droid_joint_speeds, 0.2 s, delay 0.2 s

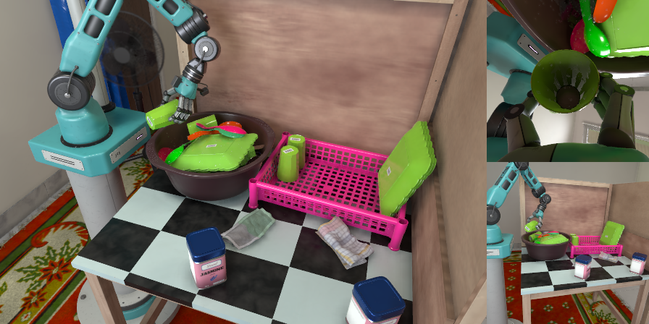R joints -32 29 118 22 68 37, 289 99 244, -42 -43 -80, 87 -43 -23, 60, tips 0 -40 122, 19 35 123, 0 35 123, -19 32 123. Camera 898 -741 775, -32 75 -58, 92 39 -1

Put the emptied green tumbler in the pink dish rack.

[0.50, -0.16, -0.27, -0.77, -0.41, 0.35, 0.58, 0.000, 0.000, 0.000, 0.000, 0.000, 0.000, 0.000, 0.000, 0.000, 0.000, 0.000, 0.000]
